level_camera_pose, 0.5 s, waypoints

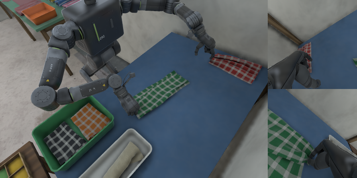R -81 725 403, 0 100 0, 66 0 -75, 0, tips 15 35 125, 17 51 126, 6 45 64, -10 42 57, -22 41 52. L 354 633 713, 0 100 0, -85 0 52, 48, tips 15 -4 124, 15 -89 125, 6 -44 74, -10 -41 66, -21 -39 59. Base. Camera 740, -9 79 61, 99 12 0
R480681351500600500566500425000t500500500i500500500m500500500r500500500l500500500 L589658428500600500415500552048t500500500i500500500m500500500r500500500l500500500 B500500500

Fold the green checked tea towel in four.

R481675350500600500566500425000t501510497i501492497r500499501l501500500 Lm499500500r500501500l499499499
